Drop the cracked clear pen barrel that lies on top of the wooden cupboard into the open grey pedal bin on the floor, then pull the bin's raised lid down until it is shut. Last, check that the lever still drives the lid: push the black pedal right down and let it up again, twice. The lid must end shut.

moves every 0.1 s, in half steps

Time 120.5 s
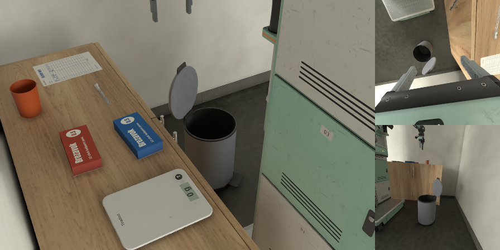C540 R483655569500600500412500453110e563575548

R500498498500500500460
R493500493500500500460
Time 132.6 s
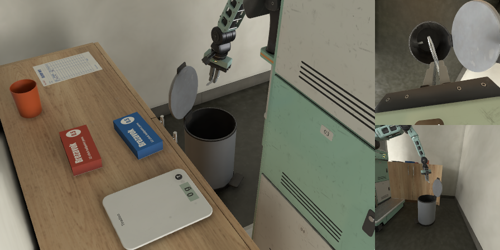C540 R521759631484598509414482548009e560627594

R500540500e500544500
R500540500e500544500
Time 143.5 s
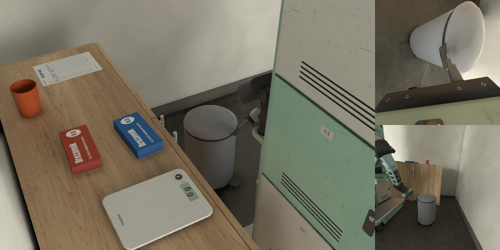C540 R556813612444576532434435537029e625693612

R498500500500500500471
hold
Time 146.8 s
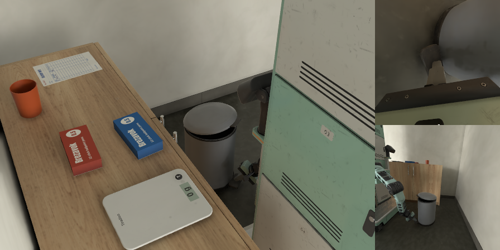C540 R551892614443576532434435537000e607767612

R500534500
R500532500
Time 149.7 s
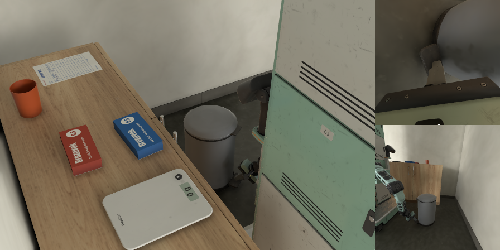C540 R551891614444576532433435537000e607765613

R500492500
hold
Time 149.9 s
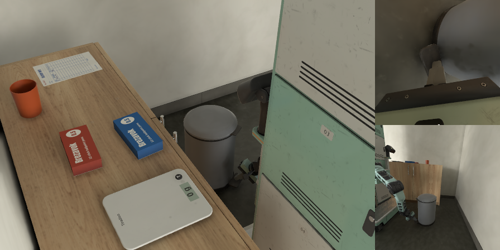C540 R551890614444576532433436537000e607765613

hold
R500498500
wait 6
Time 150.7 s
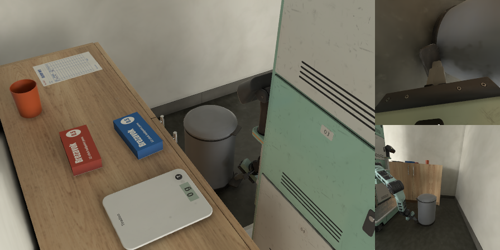C540 R551890614444577532433436537000e606764613

R500506500
R500514500
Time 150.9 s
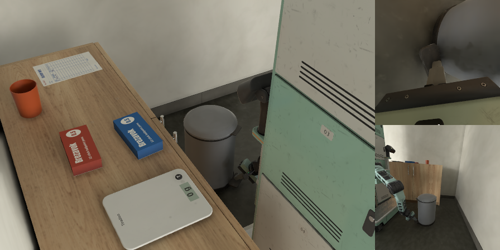C540 R551891614444576532433436537000e606765613

R500518498
R500522498
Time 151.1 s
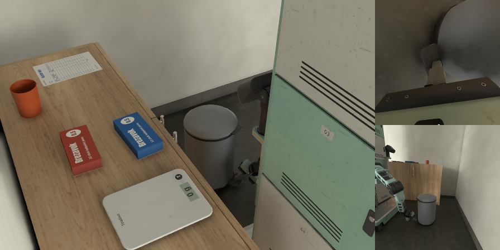C540 R551891614444576532433435537000e607766613

R500530498
R500534498
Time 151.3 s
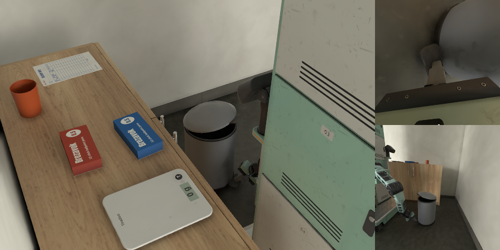C540 R551893614443576532434435537000e607768612

R500536500
R500534500
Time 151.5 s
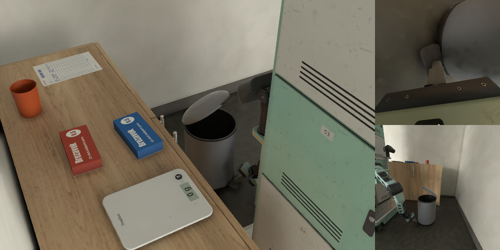C540 R551896614443576532434435537000e607770611

R500530498e486522489
R500524498e477514492
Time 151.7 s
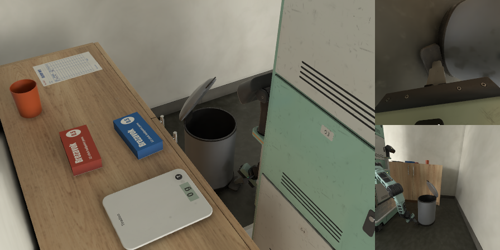C540 R551898614443576532434435537000e607772610

R500518498e483510493
Re493508495
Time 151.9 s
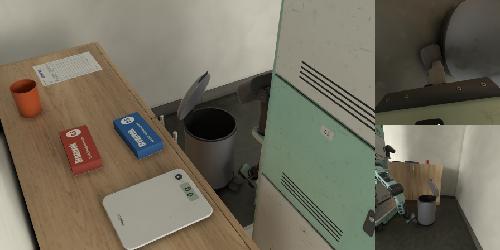C540 R551898614443576532434435537000e605772610

hold
hold
R502506498
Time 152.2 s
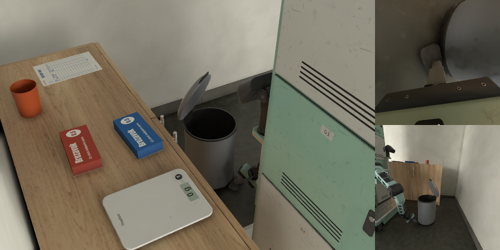C540 R551898614443576532434435537000e605772610

R502500498
R502496498
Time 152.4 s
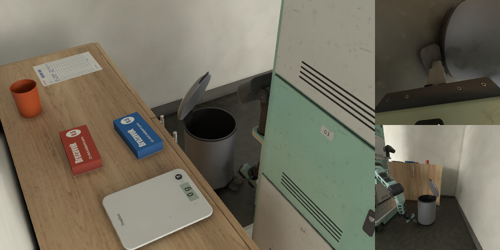C540 R551898614443576532434435537000e605772610

R502490498
R500488498
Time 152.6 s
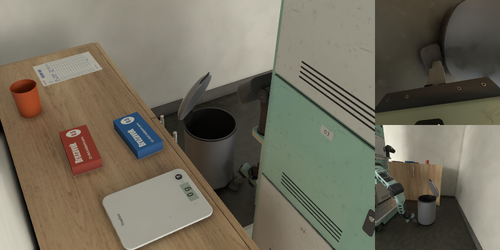C540 R551897614444576532433435537000e605771610

R498486500
R498486500
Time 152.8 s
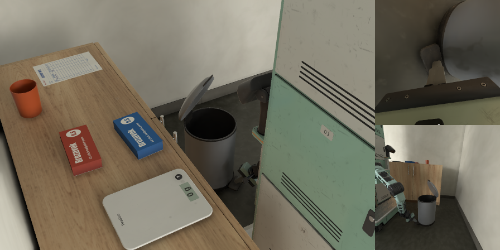C540 R551895614444577532433436537000e605769611

R500488500
R500490500
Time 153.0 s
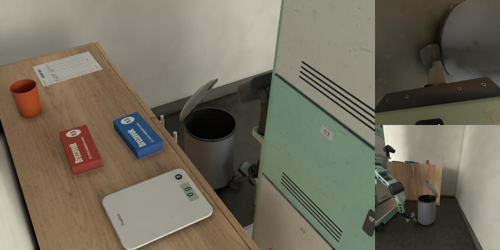C540 R551894614444576532433436537000e605768611

R500492500
R500492500
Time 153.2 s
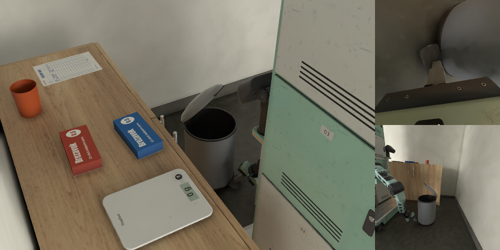C540 R551894614444577532433436537000e605768612

R500494500
R500494500
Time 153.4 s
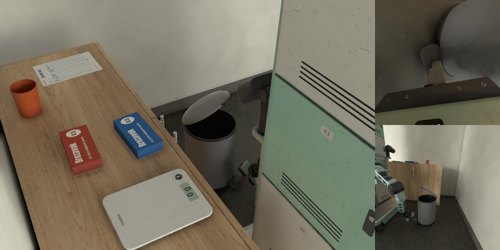C540 R551893614444577532433436537000e605767612

R500494500
R500492500
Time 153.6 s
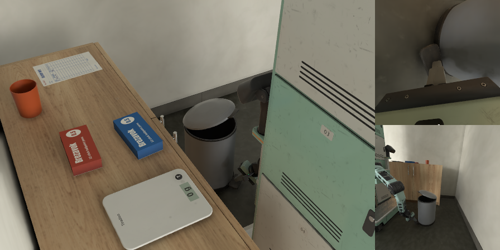C540 R551892614444576532433436537000e605767612

R500494500
R500496500
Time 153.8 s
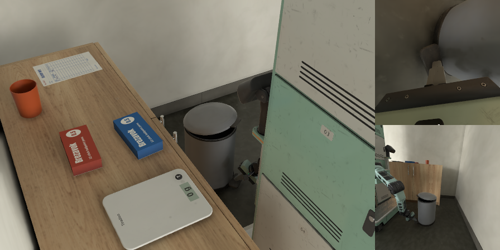C540 R551891614444576532433435537000e605766612

R500498500
R500498500
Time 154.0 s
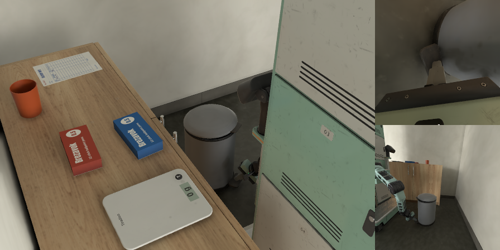C540 R551891614444576532433435537000e605765613

R500498500
R500496500
